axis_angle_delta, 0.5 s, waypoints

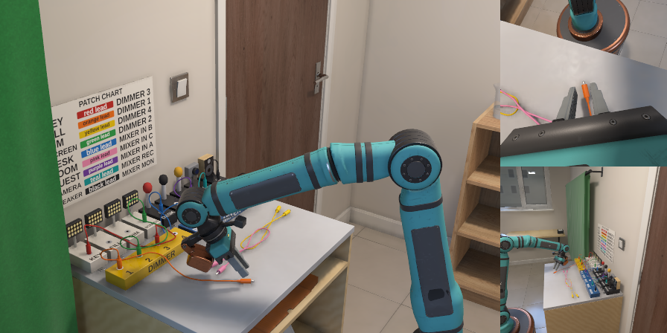R 409 411 46, -32 -48 -82, -83 56 0, 26. Camera -710 1126 949, 76 -50 -41, -54 -84 2

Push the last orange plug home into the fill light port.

position: 0.1 0.1 -2.6; rotation: -0.04 0.03 1.00 1.5
